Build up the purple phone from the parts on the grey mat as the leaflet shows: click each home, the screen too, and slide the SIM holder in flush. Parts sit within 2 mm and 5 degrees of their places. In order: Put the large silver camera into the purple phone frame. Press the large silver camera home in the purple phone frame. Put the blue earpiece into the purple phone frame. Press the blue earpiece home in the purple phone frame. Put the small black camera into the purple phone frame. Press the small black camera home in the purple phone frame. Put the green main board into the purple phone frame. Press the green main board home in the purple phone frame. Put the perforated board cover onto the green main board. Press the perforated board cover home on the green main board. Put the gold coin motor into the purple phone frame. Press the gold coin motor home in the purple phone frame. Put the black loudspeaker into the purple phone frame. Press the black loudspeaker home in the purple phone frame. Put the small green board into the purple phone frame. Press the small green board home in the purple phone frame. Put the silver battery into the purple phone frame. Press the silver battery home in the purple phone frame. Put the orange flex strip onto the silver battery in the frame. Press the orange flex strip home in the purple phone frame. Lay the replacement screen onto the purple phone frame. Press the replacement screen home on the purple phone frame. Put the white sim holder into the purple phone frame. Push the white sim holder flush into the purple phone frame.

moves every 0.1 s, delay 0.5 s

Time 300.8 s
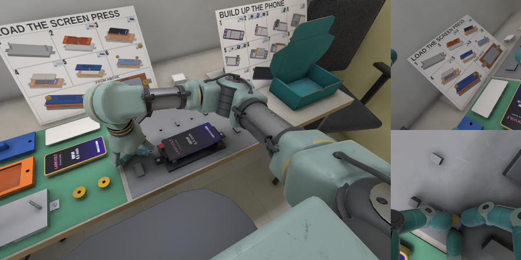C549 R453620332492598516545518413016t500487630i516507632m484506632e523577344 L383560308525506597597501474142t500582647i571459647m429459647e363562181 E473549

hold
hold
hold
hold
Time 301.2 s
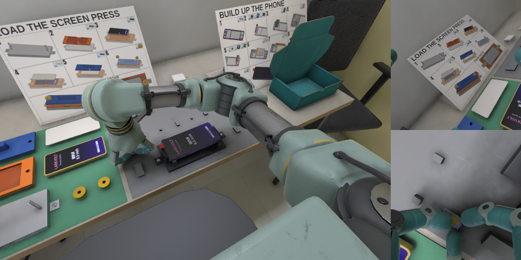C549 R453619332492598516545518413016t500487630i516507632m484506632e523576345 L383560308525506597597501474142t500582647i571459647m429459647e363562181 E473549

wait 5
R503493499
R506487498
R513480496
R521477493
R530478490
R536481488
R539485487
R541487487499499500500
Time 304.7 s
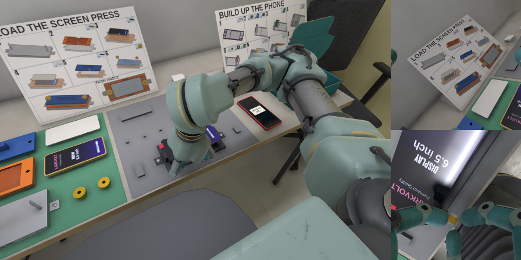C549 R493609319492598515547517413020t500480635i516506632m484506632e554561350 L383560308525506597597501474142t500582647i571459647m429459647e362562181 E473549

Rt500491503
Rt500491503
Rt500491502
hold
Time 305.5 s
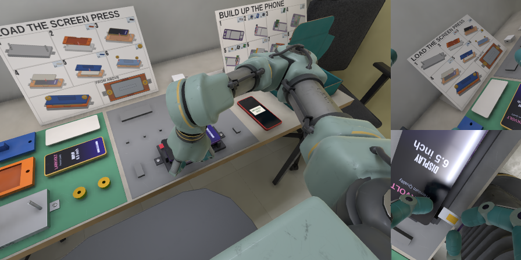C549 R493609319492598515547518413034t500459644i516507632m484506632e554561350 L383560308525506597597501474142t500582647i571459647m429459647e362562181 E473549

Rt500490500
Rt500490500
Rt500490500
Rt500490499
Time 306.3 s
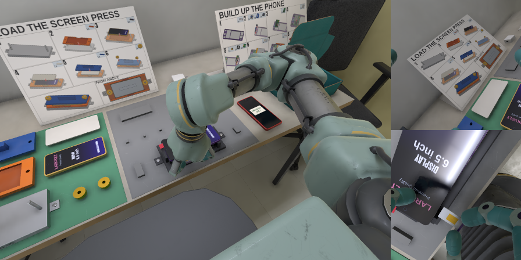C549 R493609319492598515547518413049t500437645i516507632m484506632e554561350 L383560308525506597597501474142t500582647i571459647m429459647e362562181 E473549

Rt500496500
Rt500490497
Rt500490497
Rt500491497
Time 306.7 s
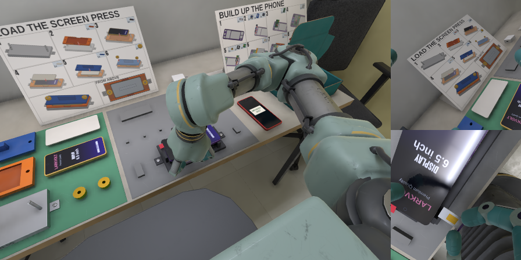C549 R493609319492598515547518413057t500425644i516507632m484506632e554561350 L383560308525506597597501474142t500582647i571459647m429459647e362562181 E473549

Rt500492496
Rt500493496
Rt500493496
Rt500496498
hold
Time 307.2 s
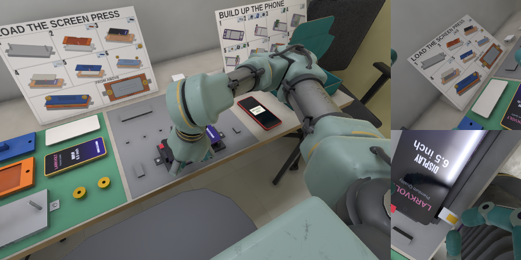C549 R493609319492598515547518413064t500415641i516507632m484506632e554561350 L383560308525506597597501474142t500582647i571459647m429459647e362562181 E473549

hold
R501502499500499501500
R501506498500498501500
R501510498500497501500
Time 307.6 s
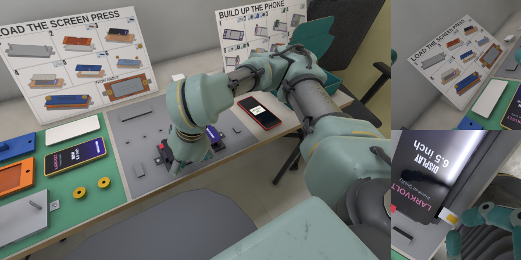C549 R493609319492598515547518413069t500406637i516507632m484506632e554561350 L383560308525506597597501474142t500582647i571459647m429459647e362562181 E473549

R501512498e501519497
R501509499
hold
hold
hold
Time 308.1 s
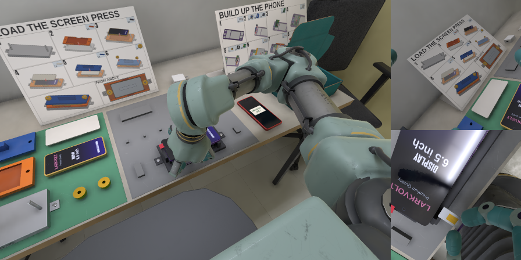C549 R493610318491598515548518414070t500405636i516507632m484506632e555563350 L383560308525506597597501474142t500582647i571459647m429459647e362562181 E473549

hold
R500499500
R500499502
R499499503
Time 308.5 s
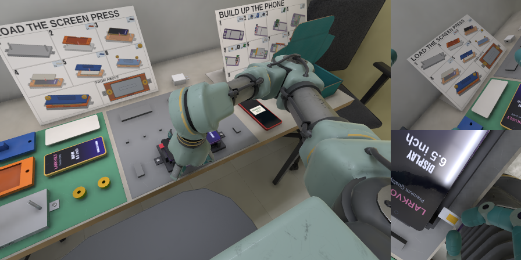C549 R493613318490598515549518415070t500405636i516507632m484506632e555567349 L383560308525506597597501474142t500582647i571459647m429459647e362562181 E473549

R499499504
R499499503
R499499503
R499499503
R499499504
R499499504
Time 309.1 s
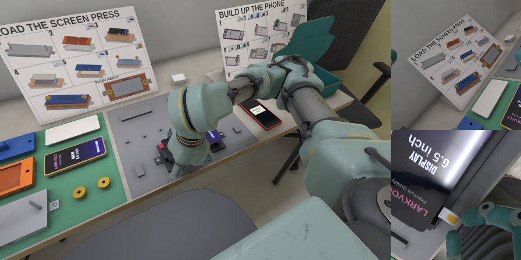C549 R493613319491598515549518415070t500405636i516507632m484506632e555567349 L383560308525506597597501474142t500582647i571459647m429459647e362562181 E473549

R499499504
R499498504
R499498503
R499499503
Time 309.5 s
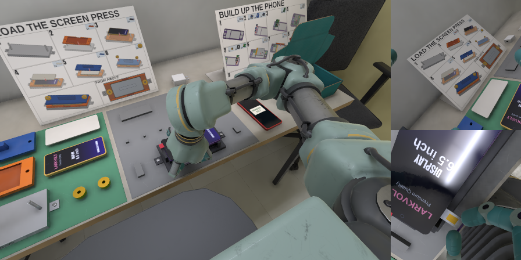C549 R492613320491598515549518415070t500405636i516507632m484506632e555567349 L383560308525506597597501474142t500582647i571459647m429459647e362562181 E473549

R499499503
R499499504
R499499504
hold
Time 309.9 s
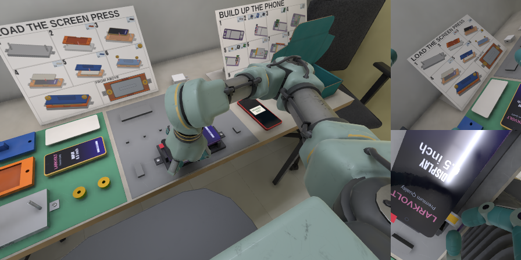C549 R491613322491598515549518415070t500405636i516507632m484506632e555567349 L383560308525506597597501474142t500582647i571459647m429459647e362562181 E473549

R500499501
hold
hold
Rt500498499i502501499m498501499
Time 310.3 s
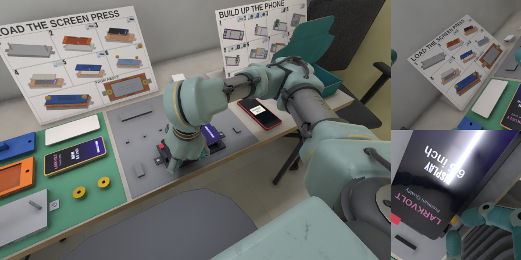C549 R491613323491598515549518415070t500405636i516507632m484506632e556568349 L383560308525506597597501474142t500582647i571459647m429459647e362562181 E473549

hold
Ri503503502m497503502
Rt500498499i504504502m497504502
Rt500498499i504504502m497504502
Rt500498499i504503502m496504502
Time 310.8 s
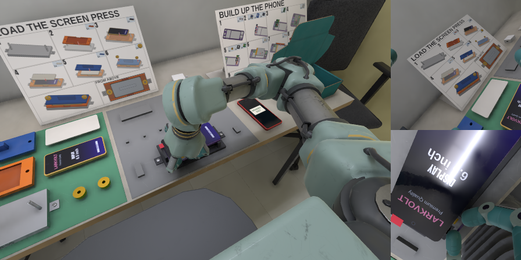C549 R490613323491598515549518415070t500405636i516507632m484506632e555568349 L383560308525506597597501474142t500582647i571459647m429459647e362562181 E473549

Rt500497499i504503502m496503502
Rt500497499i504503502m496503502
Ri504503502m496503502
Rm496503502
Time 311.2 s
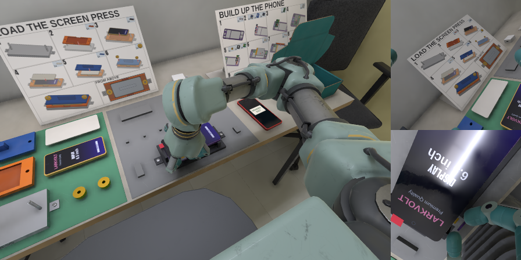C549 R490613323491598515549518415078t500402635i519510633m481509633e555568349 L383560308525506597597501474142t500582647i571459647m429459647e362562181 E473549

Rt500498499i502501502
Rm498501502
Ri501501501
Rt500499499i502501501m499501501
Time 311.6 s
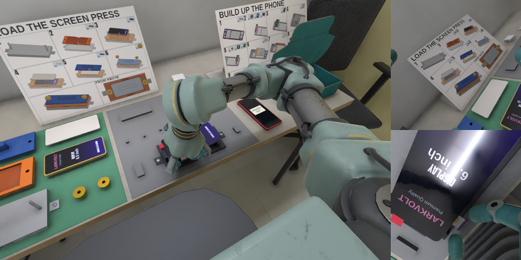C549 R490613323490598515549518415087t500399634i524514635m477513635e555568349 L383560308525506597597501474142t500582647i571459647m429459647e362562181 E473549

R503498498500501500500t500493496i506503505m494503505
R506498495500503500500i506503505
R510497494499505500500t500493495i506503505m494503505
R511497494499506500500t500493494i506504504m494504504
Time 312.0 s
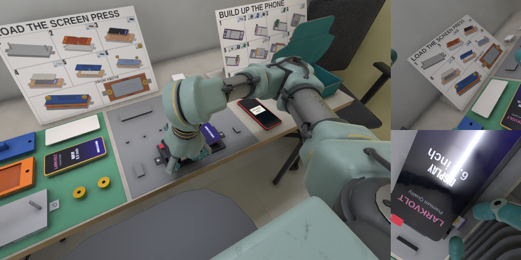C549 R490613323490598515549518415093t500398634i526515637m473515637e555568349 L383560308525506597597501474142t500582647i571459647m429459647e362562181 E473549

R511498497498506500500t500493494i506504504m494504504
R510498499498507500500
R510498501498507500500t500494495
R510498502498507500500
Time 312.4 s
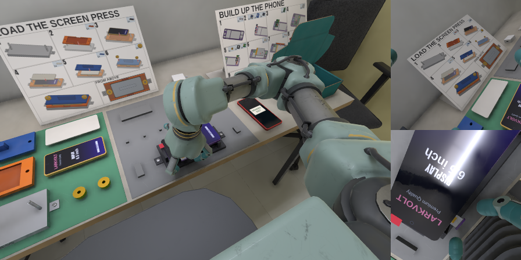C549 R492612322491598515547518414106t500392630i533519642m467519643e556567349 L383560308525506597597501474142t500582647i571459647m429459647e362562181 E473549

R510498502498507500500t500499499
R510498503498507500500t500502502
R510497504498508500500t500504503
R511497506498507500500
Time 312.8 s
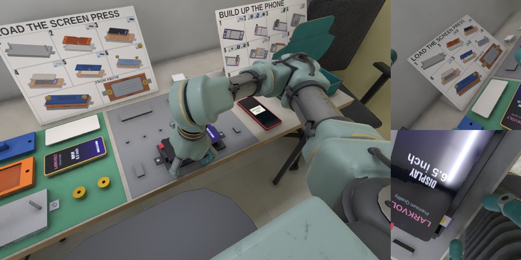C549 R495612322492599514540516410120t500385624i539522646m461522647e559565349 L383560308525506597597501474142t500582647i571459647m429459647e362562181 E473549

R512497507499507500500t500503501e516502497
R512498509499505500500t500502501
R509498508
R506498506
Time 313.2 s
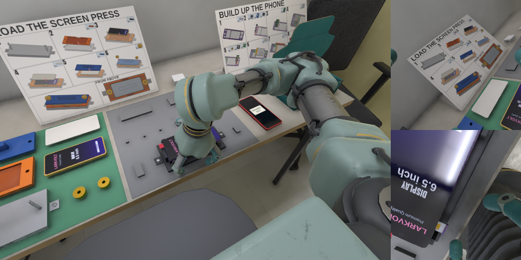C549 R498612323493599512533514407120t500385625i539522646m461523647e563564348 L383560308525506597597501474142t500582647i571459647m429459647e362562181 E473549

R503499503
hold
R501499500
hold
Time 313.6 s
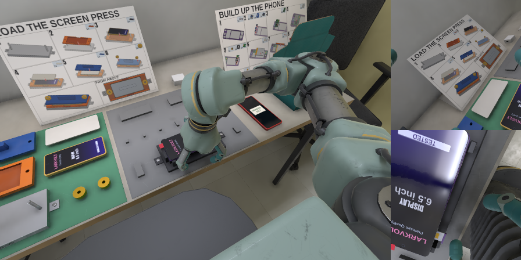C549 R501611325494599511527512404118t500388626i539522646m461523647e567564347 L383560308525506597597501474142t500582647i571459647m429459647e362562181 E473549

hold
R500498501
R499498503
R498498505
R498498506
R498498506
R498498505
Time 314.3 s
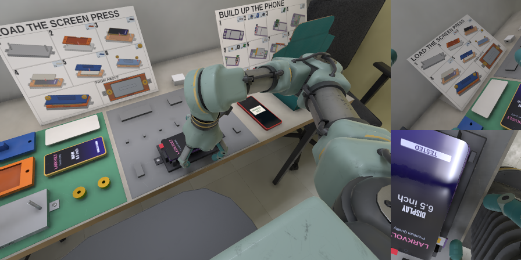C549 R501611326494599511527512404118t500388626i539522646m461523647e568565347 L383560308525506597597501474142t500582647i571459647m429459647e362562181 E473549

R498499505
R498499505
R498499505
R498499505
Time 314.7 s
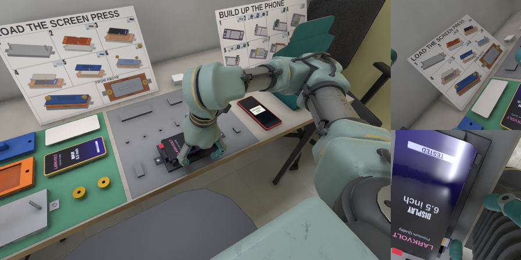C549 R501611328494599511527512404118t500388626i539522646m461523647e568564347 L383560308525506597597501474142t500582647i571459647m429459647e362562181 E473549

R498499505
R498499505
Rm499499500
Rm498497500
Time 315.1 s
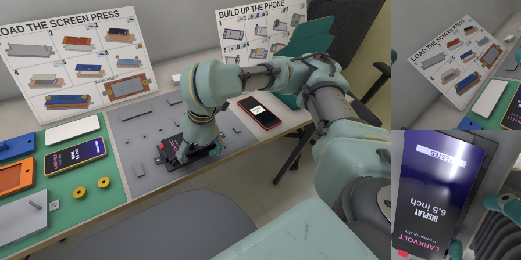C549 R500611330494599511527512404118t500388626i539522646m461523647e568565347 L383560308525506597597501474142t500582647i571459647m429459647e362562181 E473549

R500499501m498494499
R500499501m497491499
Rm497488499
Rm497486499
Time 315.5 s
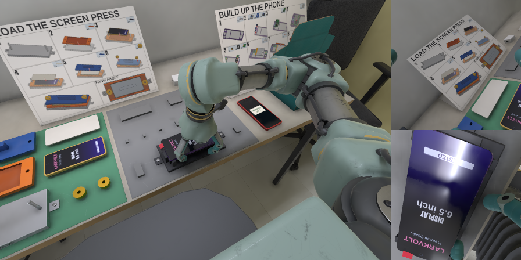C549 R499611332494599511527512405119t500388626i539522646m462525647e567565347 L383560308525506597597501474142t500582647i571459647m429459647e362562181 E473549

R502497499m497485499
R505495494m497485500
R510489491m498485500
R516481490m499488500
R520470496502503501500m502495500
R522461505504505503500m505506500
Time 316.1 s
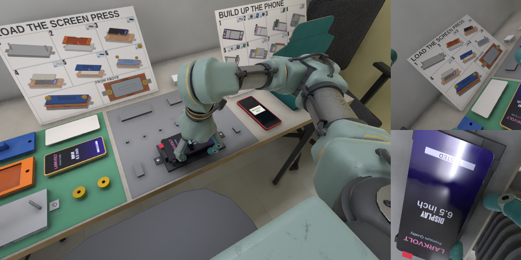C549 R499611332494599511528512405119t500388626i539522646m461523646e567565347 L383560308525506597597501474142t500582647i571459647m429459647e362562181 E473549

R518463509505505503500m504511500
R512475508m501509500
hold
R502496501
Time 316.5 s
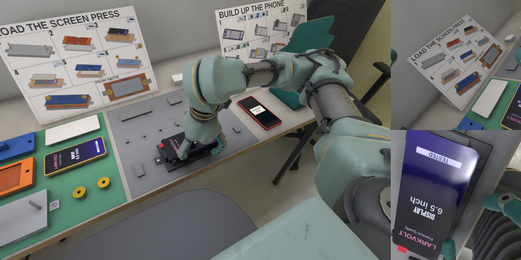C549 R503606329494599512527513405117t500388626i539522646m459511647e571560347 L383560308525506597597501474142t500582647i571459647m429459647e362562181 E473549

Rm499501500
hold
R502496500501501501500t500512509i519511500m480512500
R505485508505505505500t500536520i527515500m473516499
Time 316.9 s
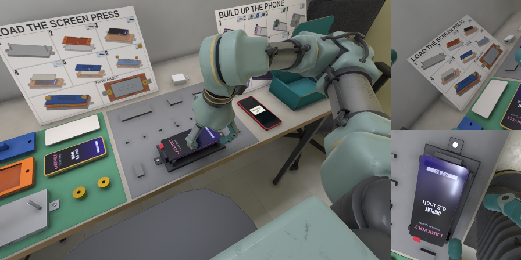C549 R507597332492598516523518404117t500388626i539522646m462521647e576552346 L383560308525506597597501474142t500582647i571459647m429459647e362562181 E473549

R509472518510510509500t500527518i529517500m471517499e519490492
R511462527514514513500i518510499e527489489
R511459531516515514500
R509460533515514514500
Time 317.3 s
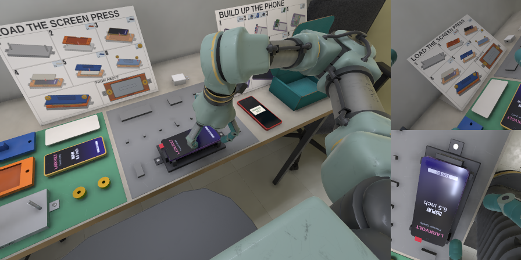C549 R507597332492598516522518404122t500391628i542524647m458524648e576552345 L383560308525506597597501474142t500582647i571459647m429459647e362562181 E473549

R507464533513512512500
R505471529509509510500
R503478524506506506500
R502486515
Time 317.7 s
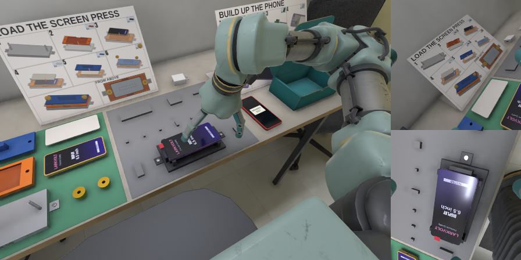C549 R509587339484594530507532405142t500418646i571541647m429541646e584549342 L383560308525506597597501474142t500582647i571459647m429459647e362562181 E473549

hold
R501496502
R501498500
R501499500500500501500
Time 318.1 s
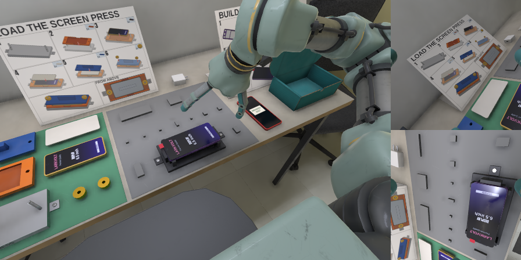C549 R511577350477587543492543410142t500418646i571541647m429541646e589547340 L383560308525506597597501474142t500582647i571459647m429459647e362562181 E473549

hold
R501499499
hold
hold
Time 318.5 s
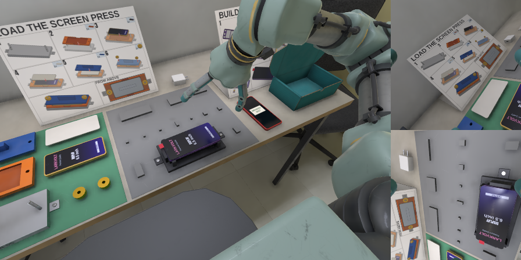C549 R511575352477587544491544410142t500418646i571541647m429541646e589547339 L383560308525506597597501474142t500582647i571459647m429459647e362562181 E473549

hold
R500499498
hold
hold
hold
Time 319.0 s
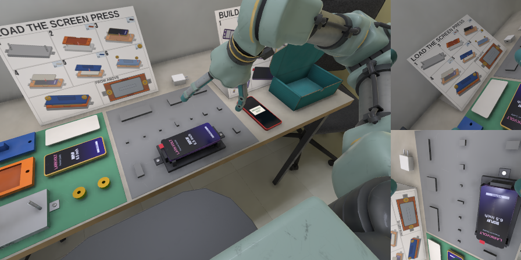C549 R511575352476586544491543410142t500418646i571541647m429541646e590547339 L383560308525506597597501474142t500582647i571459647m429459647e362562181 E473549

hold
hold
hold
hold
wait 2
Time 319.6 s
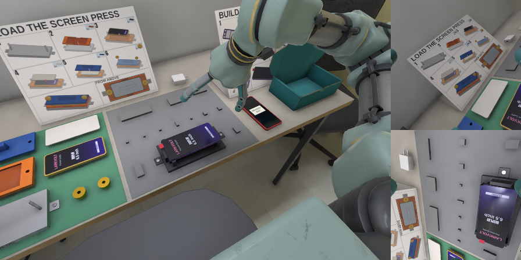C549 R511575351476586544490543410142t500418646i571541647m429541646e590547339 L383560308525506597597501474142t500582647i571459647m429459647e362562181 E473549

hold
hold
hold
hold
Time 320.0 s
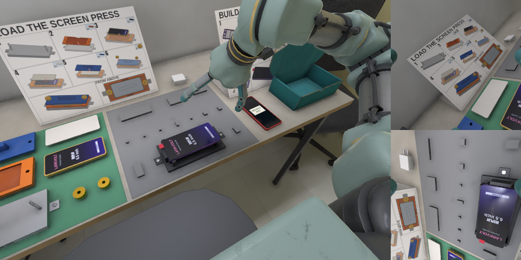C549 R511575351476586544491543410142t500418646i571541647m429541646e589547339 L383560308525506597597501474142t500582647i571459647m429459647e362562181 E473549

hold
hold
hold
hold
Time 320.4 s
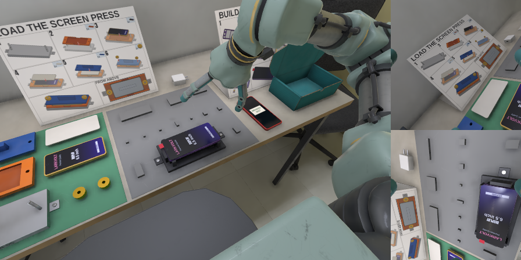C549 R511575351476586544491543410142t500418646i571541647m429541646e589547339 L383560308525506597597501474142t500582647i571459647m429459647e362562181 E473549

done
